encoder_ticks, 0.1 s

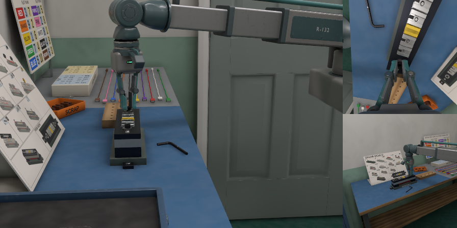R joints -17 96 143 143 0 -96 87, 759 222 944, 0 0 -100, 94 35 0, 11. Torso joints 609. Base. Camera 743 1370 1217, -8 -96 -25, -100 8 0
1849,3136,143,143,2046,959,3040,11,609,0,0,2048

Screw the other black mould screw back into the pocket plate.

1850,3135,144,144,2047,959,3472,0,609,0,0,2048
